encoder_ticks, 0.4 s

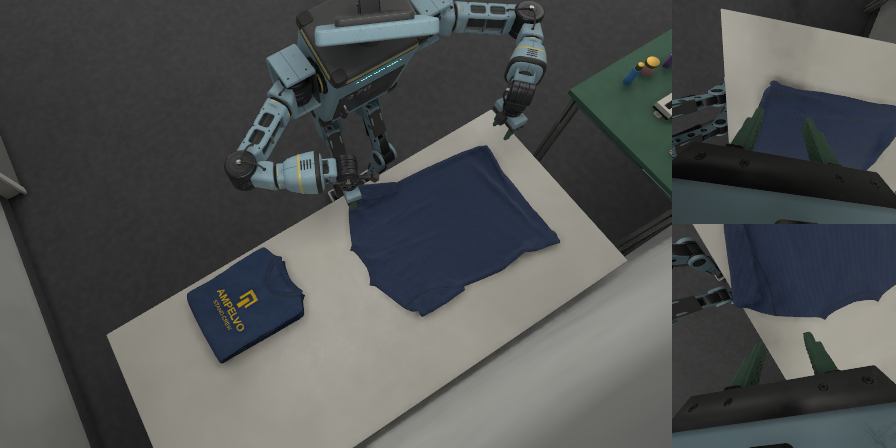R joints 111 62 -91 126 91 -89 -15, 388 -267 197, 1 1 -100, 98 -19 1, 54. L joints 103 62 -81 111 -92 94 135, 450 321 196, 0 0 -100, 100 -6 0, 54. Torso joints 463. Base. Camera 950 -571 1623, -33 14 -93, 52 85 -5
3307,2757,1014,3484,3079,1036,1876,54,3215,2751,1122,3307,1004,3115,3586,54,463,0,0,2048

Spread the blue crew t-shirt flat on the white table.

3230,2710,973,3588,2975,1084,2081,54,3152,2773,1088,3354,949,3044,3599,54,463,0,0,2048
